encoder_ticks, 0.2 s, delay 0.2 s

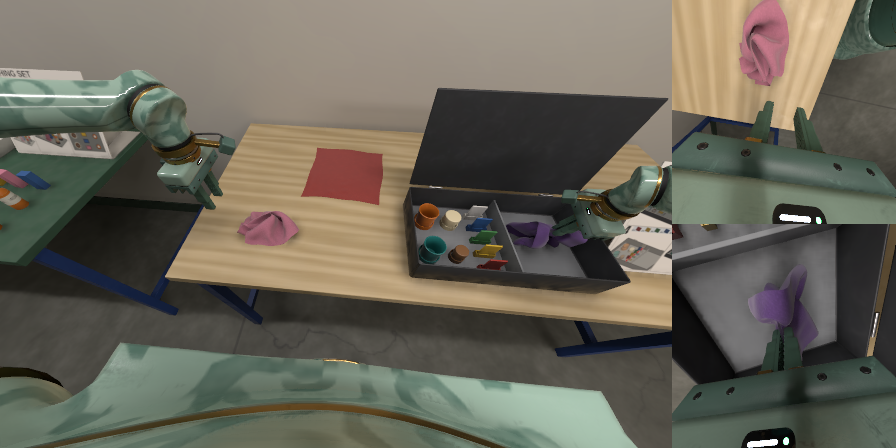R joints 82 63 -104 58 -98 64 -113, 510 -570 96, 19 -1 -98, 98 -2 19, 4. L joints 117 59 -124 109 -109 86 -70, 440 316 220, 0 0 -100, -100 3 0, 30. Torso joints 380. Base. Head 5 55. Camera 124 6 606, 57 5 -82, 9 -100 0
2984,2766,865,2703,936,2778,757,4,3375,2715,643,3288,808,3026,1249,30,380,0,0,2048,2104,2674

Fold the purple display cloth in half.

2946,2792,865,2741,944,2741,778,0,3375,2715,643,3288,807,3026,1249,30,380,0,0,2048,2103,2674
